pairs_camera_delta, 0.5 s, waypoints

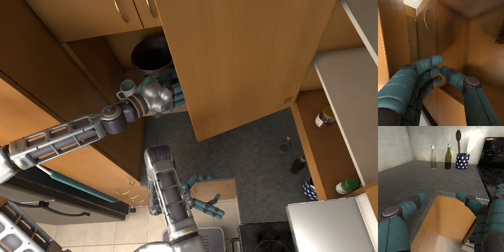R 139 367 1377, 94 -25 22, 33 80 -50, 92, tips 0 -61 232, 37 161 210, 0 59 235, -37 164 207. L 8 -202 911, 75 -52 41, -66 -61 44, 0, tips 0 11 232, 37 -7 234, 0 -14 235, -37 -8 234. Camera 2390, -16 -47 -87

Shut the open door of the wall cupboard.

R: position x=-1 y=+1 z=+1 rotation rx=-0.4 ry=-0.9 rz=+0.2 grip=+1 thumb thumb_x=+0 thumb_y=+0 thumb_z=+0 index index_x=+0 index_y=+5 index_z=-5 middle middle_x=+0 middle_y=+0 middle_z=-1 ring ring_x=+0 ring_y=+0 ring_z=+0 | L: position x=+49 y=+98 z=-60 rotation rx=+0.5 ry=+2.3 rz=+4.5 thumb thumb_x=+0 thumb_y=-1 thumb_z=-1 index index_x=+0 index_y=+0 index_z=+0 middle middle_x=+0 middle_y=+1 middle_z=-1 ring ring_x=+0 ring_y=-1 ring_z=+0
